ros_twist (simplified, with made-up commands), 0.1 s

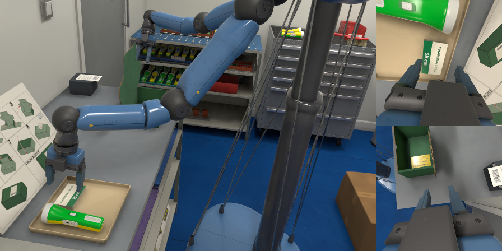R 676 -243 188, -8 57 -82, 96 25 8, 44. L 500 591 62, 11 3 -99, 97 22 12, 81. Base. Camera -105 1257 744, 28 -83 -48, -93 -36 7

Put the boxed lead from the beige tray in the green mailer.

right_twist: {linear: {x: 0.000, y: 0.000, z: 0.000}, angular: {x: 0.00, y: 0.00, z: 0.00}}
right_gripper: {position: 0.044}
left_twist: {linear: {x: -0.044, y: -0.010, z: -0.011}, angular: {x: -0.10, y: 0.40, z: 0.00}}
left_gripper: {position: 0.081}
cmd_vel: {linear: {x: 0.000, y: 0.000}, angular: {z: 0.00}}
